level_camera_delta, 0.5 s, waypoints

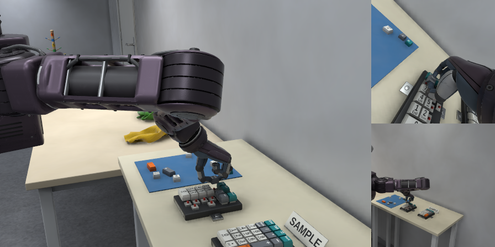R 53 389 813, 0 100 0, 95 0 30, 7, tips 15 25 90, 15 51 92, 5 38 53, -9 35 48, -18 35 43. Base. Camera 428, -1 29 96, 100 4 0

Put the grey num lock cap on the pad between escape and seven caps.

R500507500499500500493t501505498i501495498m500499501r500500500l501499500
